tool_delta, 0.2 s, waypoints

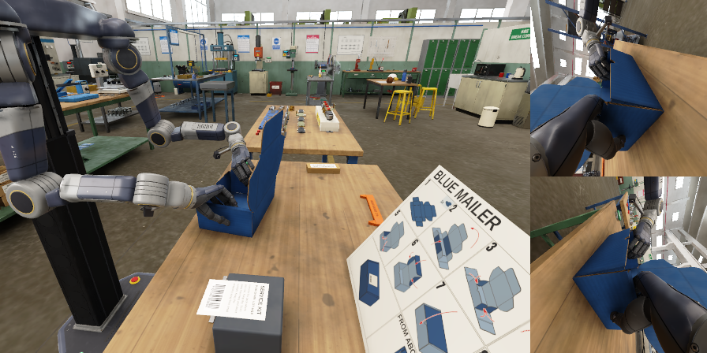R -107 415 637, 64 77 1, 21 -19 96, 4, tips 12 31 124, 20 50 124, 5 50 123, -12 52 120, -28 54 111. L -52 416 865, 55 77 -32, 23 22 95, 12, tips 11 -33 122, 20 -59 125, 5 -61 124, -12 -60 122, -27 -61 110. Base. Camera 1262, 0 41 91, 100 0 0

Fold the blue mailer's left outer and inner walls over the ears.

R501494509490500513496t506529489i500495498m500489493r501495498l500494498 L497505510511501494488t513478492i500520491m500505497r500507498l500503499 B500500500
